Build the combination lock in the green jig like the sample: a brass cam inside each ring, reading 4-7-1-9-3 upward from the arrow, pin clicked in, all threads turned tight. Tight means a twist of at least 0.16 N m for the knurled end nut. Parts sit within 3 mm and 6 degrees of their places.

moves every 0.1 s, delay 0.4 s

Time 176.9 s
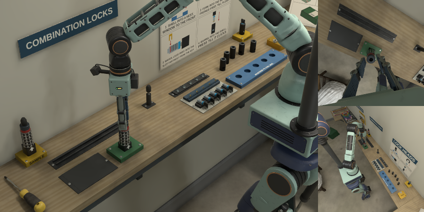C537 R473754570500600500508500600031e548640584

R500501500
R500501500500511500500
R500502500500530500500
R500502500501543500500
R500502500501547500500
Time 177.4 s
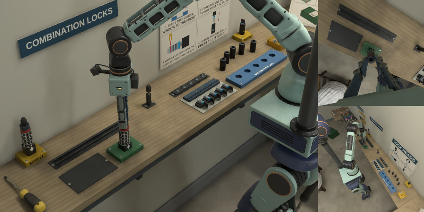C537 R473754570500600500508500600028e548640584

R500502500500549500500
R500502500500548500500
R500502500501549500500
R500502500501550500500
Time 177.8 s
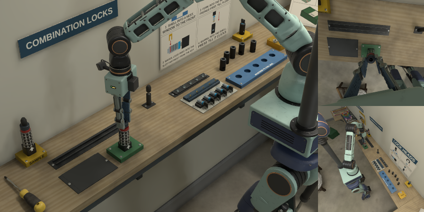C537 R473754570500600500560500580028e549640580

R501502500500549500500
R501502500500549500500
R500502500501548499500
R500502500501548499500
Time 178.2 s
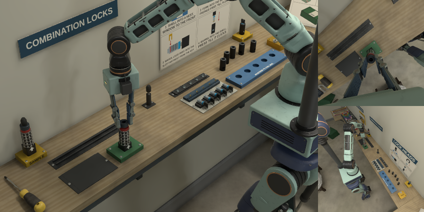C537 R473754570500600500598500521028e550640574

R501502500500548499500
R501502500500550500500
R501502500501539500500
R501502500501519499500
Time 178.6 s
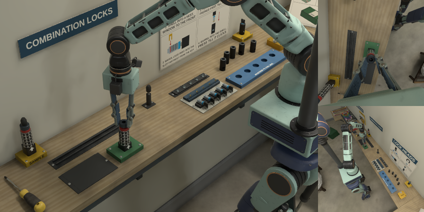C537 R472754570500600500587500452028e550641569

R501502500500505499500
hold
hold
R500500500500500500500
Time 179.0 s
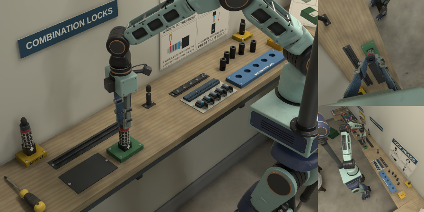C537 R473754570500600500551500414028e550642564

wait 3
R500501500500478500510
R501502500500456500509
R500501500500449500500
R500500500499448500500
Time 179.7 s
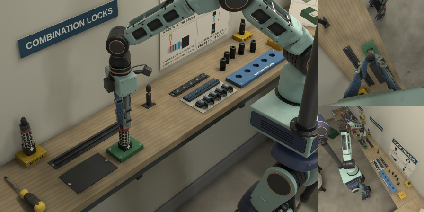C537 R473754570500600500551500414028e550642564

R500500500499447500500
R500500501500447500500
R500500500500448500500
R500500500499447500500
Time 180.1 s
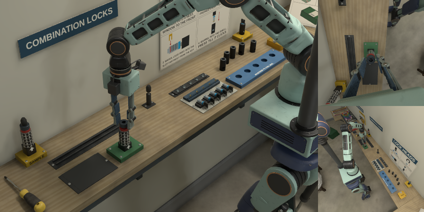C537 R473754570500600500595500467037e550641570

R500500500499448500500
R500499500500448500500
R499499500500448500500
R499500500500447500500
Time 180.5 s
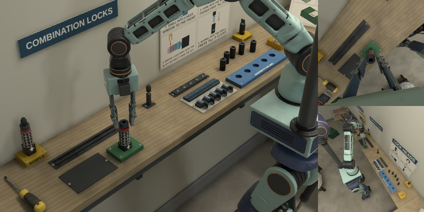C537 R473755570500600500590500544037e549640576

R500501501500447500500
R500500500500448499500
R500500500499448499500
R500500500499448500500
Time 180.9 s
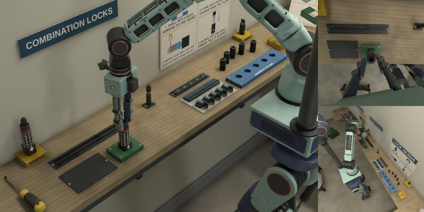C537 R473754570500600500531500595037e549640583

R500500500500448500500
R500500500500447500500
R500500500500447500500
R500500500500447500500
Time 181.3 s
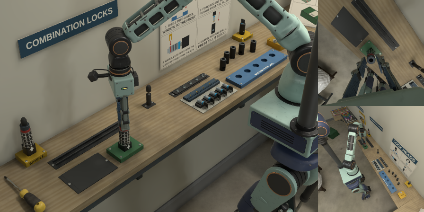C537 R473754570500600500456500590037e548641589

R500500499500447499500
R500501500500451499500
R500500501500470500500
R500500500500490500500
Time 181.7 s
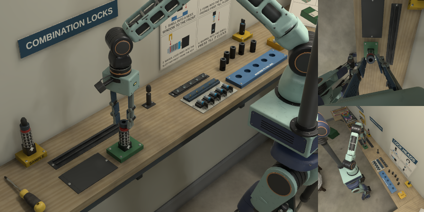C537 R473754570500600500405499531037e547643595

hold
hold
R500500501500522500485
R500500500500543500500
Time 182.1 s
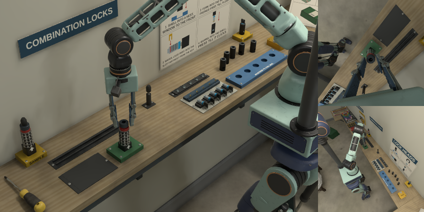C537 R473754570500600501401500485037e546644599

R500500499500551501500
R500500500500552501500
R500500501500552500500
R500500500500552500500
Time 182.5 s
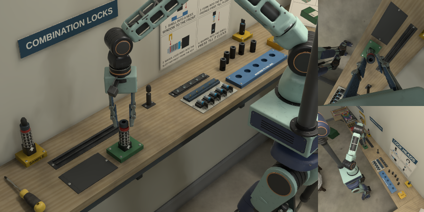C537 R473755570500600500401500516030e546644596

R500500500501553500500
R500500500501552500500
R500500500500552500500
R500500500500552500500
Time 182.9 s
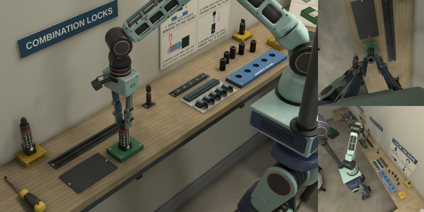C537 R473755570500600500441500581028e547642590

R500500500501552500500
R500500500501552500500
R500500500501552500500
R500500500501552500500
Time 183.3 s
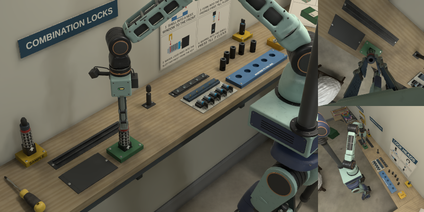C537 R473755570500600499514501599028e548641584

R501500500501551500500
R501500500501551500500
R501500501501551499500
R500501500500552499500
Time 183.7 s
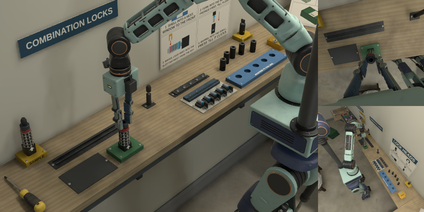C537 R473755570500600500580500560028e549640578

R501501500500551499500
R501501500501551500500
R501501500501551499500
R501501500501552499500
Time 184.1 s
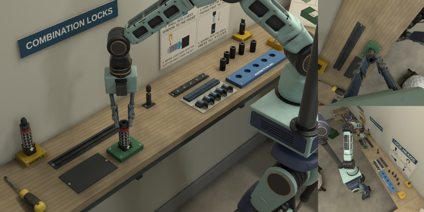C537 R473755570500600499599500488028e550641572

R501501500500551499500
R501501500500548500500
R500501500501531500500
hold
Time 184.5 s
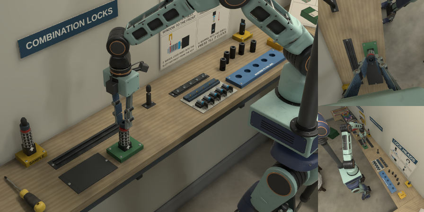C537 R473755570500600500563500422028e550642566

hold
hold
R501501500500478500510
R500501500500457500509
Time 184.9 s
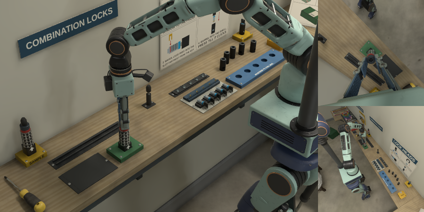C537 R473755570500600500521500402028e550643562

R499500501500449500500
R499499500499449500500
R500499500499448500500
R500499500500448500500
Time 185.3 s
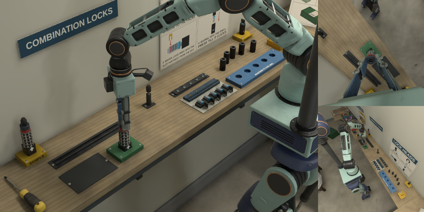C537 R473755570500600500550500413037e550642564

R500500500500450500500
R500500500499449500500
R500500500499449500500
R500499500500449500500
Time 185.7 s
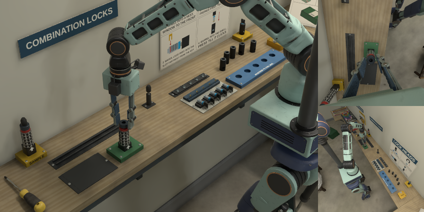C537 R473755570500600500596500472037e550641571

R499500500500449500500
R499500500499449500500
R500500500499448500500
R500500500500449500500
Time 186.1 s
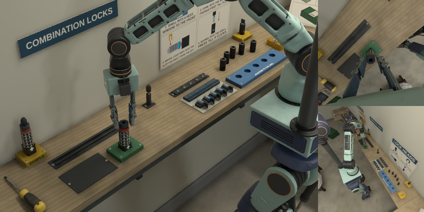C537 R473755570500600500588500548037e549640577

R500500500500449500500
R500500500500449499500
R500500500500449499500
R500500500500450500500
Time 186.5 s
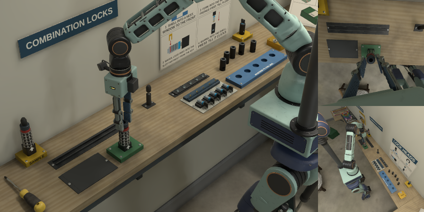C537 R473755570500600500530500595037e548640583

R500500500499449500500
R500500500499448500500
R500500500500449500500
R500500500500448500500
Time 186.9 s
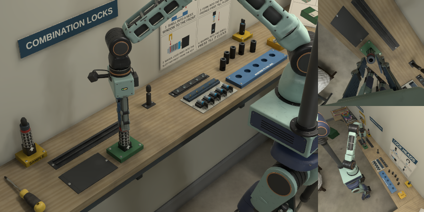C537 R473755570500600501456500590037e548641589

R500500500500450500500
R500500500500453499500
R500500500500470499500
R499500500500490500500
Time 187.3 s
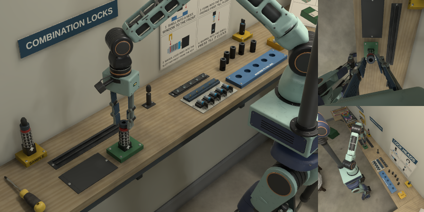C537 R473755570500600500406500533037e547643595

hold
hold
R500500500500522500485
R501501500500543500500
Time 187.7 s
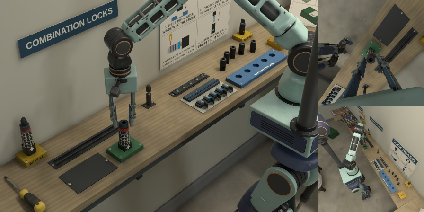C537 R473755570500600500401500488037e546645599

R500500499500551501500
R500500500500552500500
R500500500500552500500
R500500500501553500500
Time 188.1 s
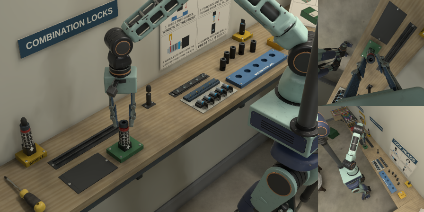C537 R473755570500600500402500519030e546644597

R500500500501553500500
R500500500500551500500
R500500501500552501500
R500500500501552500500
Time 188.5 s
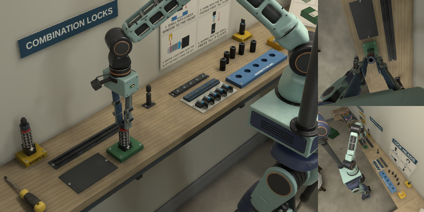C537 R473755570500600500444500583028e547642590

R500500500501552500500
R500500500501552500500
R501500500501552500500
R501500500501552500500
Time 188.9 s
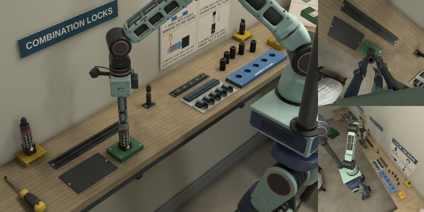C537 R473755570500600500517500599028e548641584

R501500500501552500500
R501500500501552499500
R500500500500551499500
R500501500500552499500
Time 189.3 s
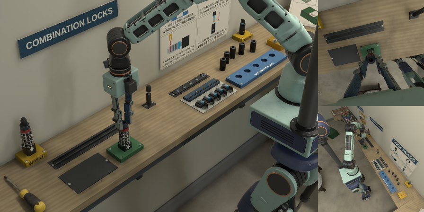C537 R473755570500600500581500559028e549640578

R501501500501552500500
R501501500501551500500
R501501500501551499500
R500501500500552499500
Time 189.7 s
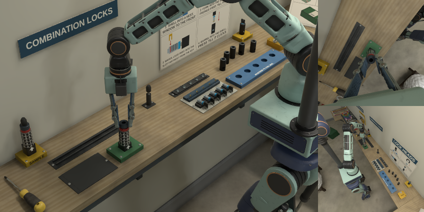C537 R473755570500600499599500484028e549641572

R500501500500552499500
R501501500501548500500
R501501500501530500500
hold
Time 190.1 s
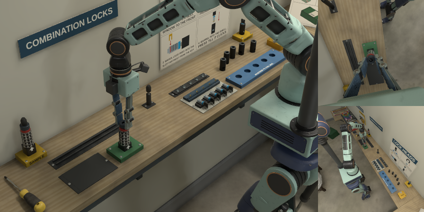C537 R473755570500600500560500420028e550642566

R500501501500502499500
hold
R500501500
R501501500500496500510
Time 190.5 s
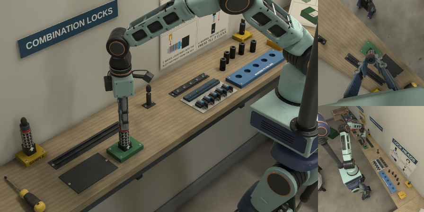C537 R473755570499600500518500402028e550643562

R500501500500478500509
R500500500500459500500
R499499501500450500500
R500499500500449500500
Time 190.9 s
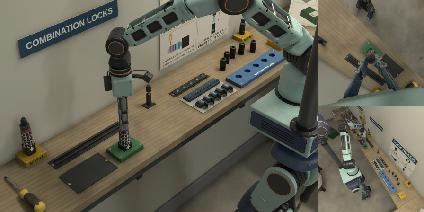C537 R473755570500600500520500402029e550643562

R499500499499449500500
R500500500499449500500
R500499501499448500500
R500499500499448500500
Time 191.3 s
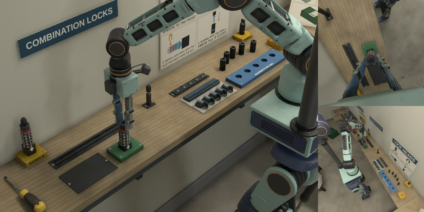C537 R473755570500600500577500436037e550642567

R500500499499449500500
R500500500500449500500
R500500500500449500500
R500500500499449500500
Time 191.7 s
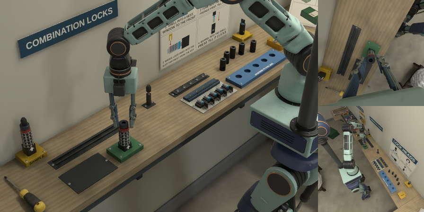C537 R473755570500600500600500509037e549641574

R499500500499448500500
R500500500500448500500
R500500500500449500500
R500500500500448500500
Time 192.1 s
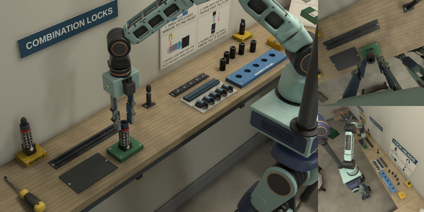C537 R473755570500600500566500575037e549640580

R500500501499448500500
R500500500500448499500
R500500500500448499500
R500500500500448500500
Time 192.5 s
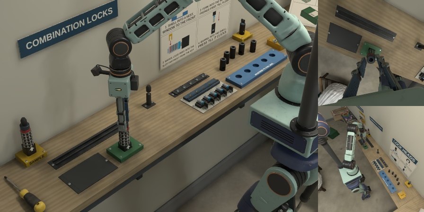C537 R473755570500600500494500600037e548641586

R500500500499448500500
R500500500499448500500
R499500500500449500500
R500500500500453500500
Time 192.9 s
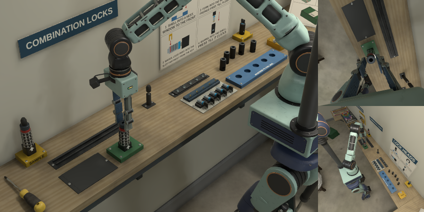C537 R473755570500600501426500567037e547642592

R500500500500471500500
R500500500500490500500
hold
R500500500500500500500
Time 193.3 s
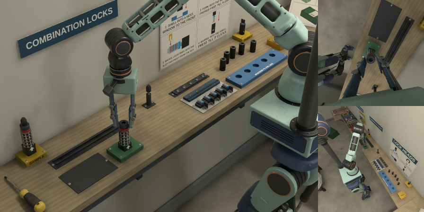C537 R473755570500600500400500498037e546644599

hold
R500501500500504500485
R500501500500522500500
R500500500500541500500
R500499499500550500500
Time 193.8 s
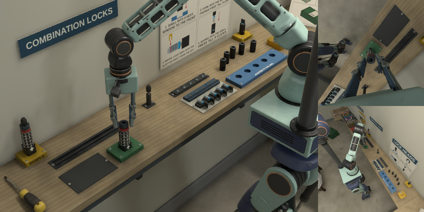C537 R473755570500600500401500488037e546644599

R500500500500551500500
R500500500500551500500
R500500500500551500500
R500500500501552500500
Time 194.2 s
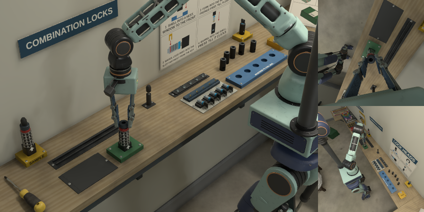C537 R473755570500600500404500529028e547643595

R500500500501551500500
R500500500500552500500
R500500500500551500500
R500500500501552500500
